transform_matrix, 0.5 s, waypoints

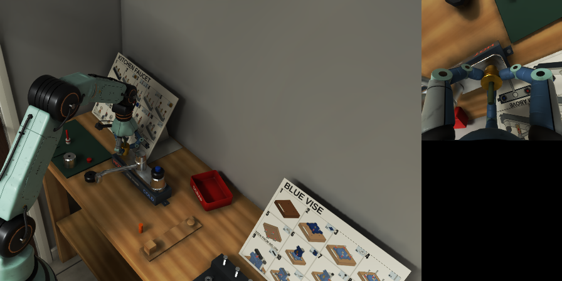R 484 180 84, 0 -1 -100, 87 49 0, 30, tips 0 -23 131, 20 11 131, -20 11 132. Base. Camera -189 -810 1125, 59 50 -63, 71 -70 11
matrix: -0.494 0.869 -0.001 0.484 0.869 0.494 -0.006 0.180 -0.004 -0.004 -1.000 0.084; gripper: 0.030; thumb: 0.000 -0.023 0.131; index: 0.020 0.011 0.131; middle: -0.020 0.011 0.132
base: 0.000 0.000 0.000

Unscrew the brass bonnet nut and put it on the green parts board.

matrix: -0.999 -0.054 -0.004 0.484 -0.054 0.999 -0.003 0.180 0.004 -0.003 -1.000 0.085; gripper: 0.015; thumb: 0.000 -0.016 0.127; index: 0.008 0.005 0.123; middle: -0.008 0.004 0.125
